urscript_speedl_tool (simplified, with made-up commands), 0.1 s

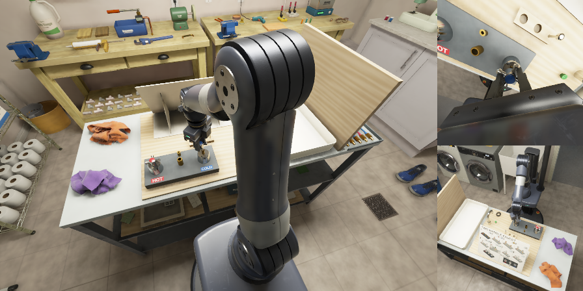R -72 551 437, 0 100 0, 49 0 87, 30. Base. Head -17 52. Camera 682, 0 79 62, 100 0 0

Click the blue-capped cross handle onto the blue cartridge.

speedl(in_tool([-0.015, -0.004, 0.020, 0.00, 0.00, 0.00]), a=5)
rq_move(206)
set_base([0.000, 0.000, 0.00])
set_head([0.00, 0.00])
